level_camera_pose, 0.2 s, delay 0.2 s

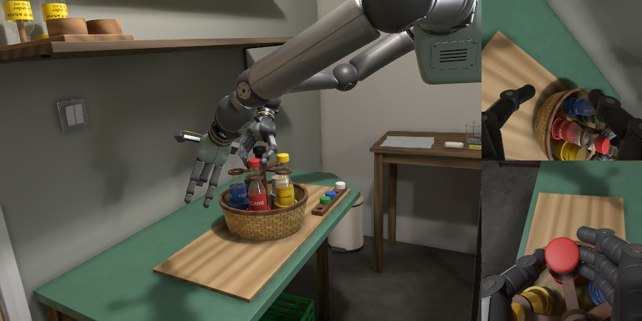R 16 306 1107, -29 68 -68, -92 -1 38, 30, tips 0 -24 144, 23 25 147, 0 24 146, -23 26 147. L -126 261 922, -44 64 63, 10 -66 74, 58, tips 0 38 145, 23 -101 131, 0 -37 147, -23 -102 129. Camera 564, -2 26 96, 100 9 0
R504577527471568432408499538030t500500500i500500500m500500500r500500500 L469565480456564563510434574058t500500500i500500500m500500500r500500500

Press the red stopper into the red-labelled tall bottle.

R504582527472569433408500538015t500530485m500453471 L468565480456564563510434574058t500501500i500498498m500499500r500501501
